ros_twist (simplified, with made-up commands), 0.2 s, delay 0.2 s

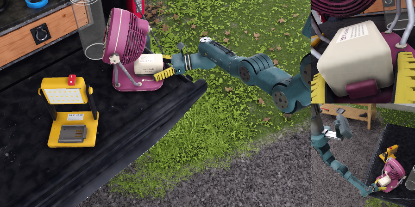R 590 50 42, 63 76 -17, 77 -64 0, 90. Base. Camera -96 629 929, 47 -40 -78, -67 -75 -1

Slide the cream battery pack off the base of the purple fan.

twist: {linear: {x: -0.006, y: 0.003, z: -0.010}, angular: {x: -0.24, y: 0.16, z: 0.00}}
gripper: {position: 0.081}
cmd_vel: {linear: {x: 0.000, y: 0.000}, angular: {z: 0.00}}
